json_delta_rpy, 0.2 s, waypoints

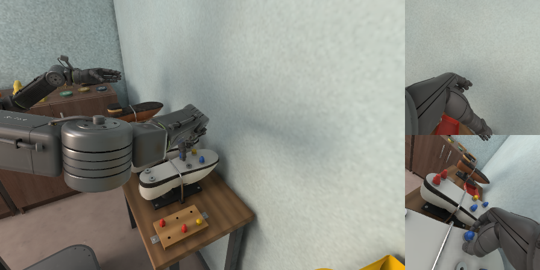R 564 -225 134, -1 -2 -100, 38 93 -3, 13, tips 12 21 105, 13 58 105, 6 36 62, -8 34 55, -18 33 50. L 496 201 301, 51 -85 -9, -86 -52 2, 81, tips 13 10 103, 18 -89 104, 3 -89 105, -11 -90 102, -24 -88 86. Base. Camera 238 -736 592, 53 66 -53, 79 -61 3

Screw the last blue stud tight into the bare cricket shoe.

{"right": {"position": {"x": 0.1, "y": 3.4, "z": 1.1}, "rotation": {"roll": 1.4, "pitch": -0.7, "yaw": 28.5}, "thumb": {"thumb_x": 0.1, "thumb_y": 0.1, "thumb_z": 0.0}, "index": {"index_x": -0.1, "index_y": -0.3, "index_z": -0.1}, "middle": {"middle_x": 0.0, "middle_y": 0.1, "middle_z": 0.2}, "ring": {"ring_x": 0.4, "ring_y": -0.4, "ring_z": 0.4}, "little": {"little_x": 0.2, "little_y": 0.0, "little_z": 0.1}}, "left": {"position": {"x": 0.3, "y": 0.2, "z": -0.3}, "rotation": {"roll": 0.0, "pitch": -0.1, "yaw": 0.0}}, "base": {"forward": -0.1, "left": 0.0, "turn_left": 0.0}}
